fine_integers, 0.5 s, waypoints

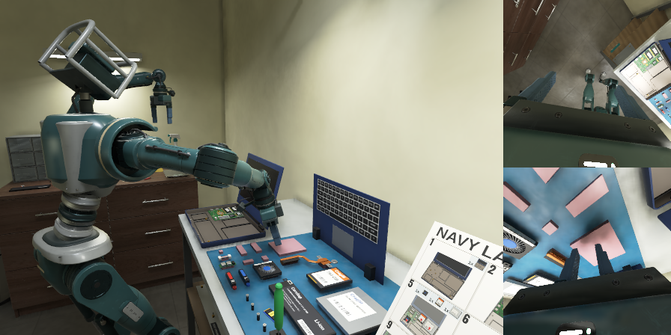R 369 -498 52, 18 -24 -95, 79 61 0, 30. L 471 250 406, 0 0 -100, 0 -100 0, 110. Base. Camera -380 -999 490, 76 62 -21, 63 -78 -1
36885,-49787,5205,12650,25667,-1940,3000,47136,24962,40572,31409,22,3,11000,0,0,0

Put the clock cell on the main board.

42494,-67481,5220,14189,24414,-2463,3000,47171,24960,40624,31413,22,2,11000,2,-3,0
